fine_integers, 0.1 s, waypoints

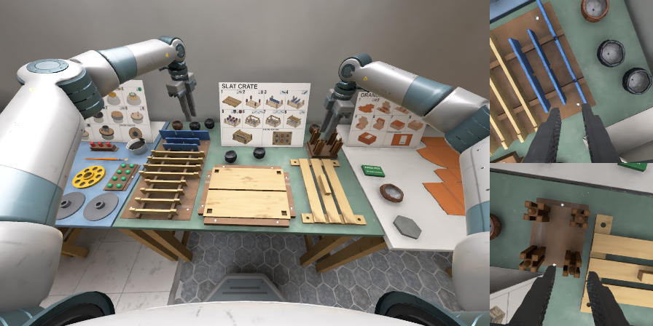R 696 -346 134, 0 0 -100, -100 3 0, 44. L 789 245 161, -1 0 -100, 95 -31 0, 30. Base. Head 0 49. Camera 135 -1 584, 66 0 -75, 0 -100 0
69622,-34580,13410,21854,-22560,-26,4419,78942,24544,16106,25437,18435,-106,2976,0,0,0,-3,8499

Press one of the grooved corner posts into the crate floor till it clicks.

69619,-34615,13412,21859,-22559,-32,4419,80841,30682,13287,22940,21478,-91,2975,25,41,-9,-7,8499
